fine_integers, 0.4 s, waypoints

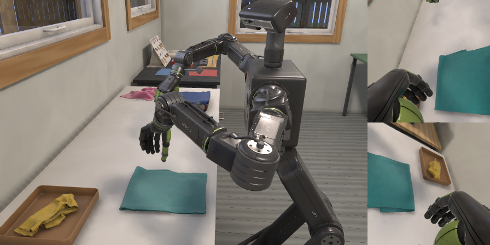R 417 -172 1056, 6 -3 -100, 53 85 1, 45, tips 15 16 125, 21 77 125, 4 77 125, -12 77 122, -27 79 109. L 377 245 1050, 3 3 -100, -57 82 0, 46, tips 15 -17 124, 21 -77 125, 4 -77 126, -13 -77 122, -28 -79 109. Base. Camera 184 1155 1534, 12 -92 -38, -99 -13 0
41720,-17160,105608,8421,29608,-186,4547,1472,1644,12478,2098,7705,12542,414,7677,12529,-1244,7735,12164,-2748,7923,10906,37712,24548,105028,-9253,29588,242,4559,1501,-1651,12446,2052,-7717,12506,381,-7704,12550,-1255,-7729,12167,-2766,-7922,10924,0,0,0

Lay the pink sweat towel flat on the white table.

41740,-17257,105573,8440,29624,-147,4600,1486,1650,12480,2100,7700,12545,416,7672,12532,-1269,7686,12193,-2766,7941,10956,37730,24448,105057,-9241,29586,286,4625,1459,-1593,12395,2049,-7722,12504,384,-7709,12546,-1260,-7745,12170,-2758,-7927,10921,654,-4821,-89
